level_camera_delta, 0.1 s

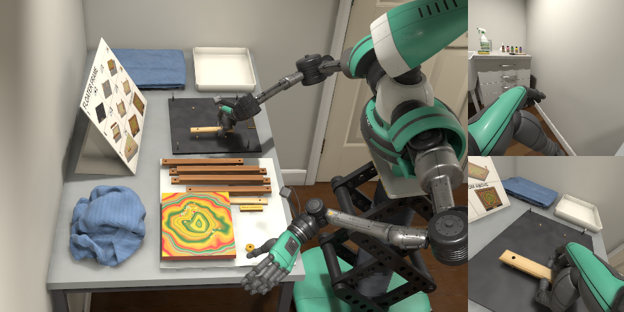R 31 1262 1683, -34 94 -5, -13 1 99, 10, tips 18 29 106, 18 64 108, 6 45 63, -10 42 56, -22 42 51. L 115 1147 977, -75 66 -8, 12 25 96, 96, tips 15 12 123, 21 -106 124, 4 -106 125, -13 -107 122, -28 -104 102. Base. Camera 1300, 4 63 78, 100 -7 0

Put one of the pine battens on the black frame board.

R499518502500501501490t500506497i501491496m500500500r499500501l500500500 L500499500500500500500
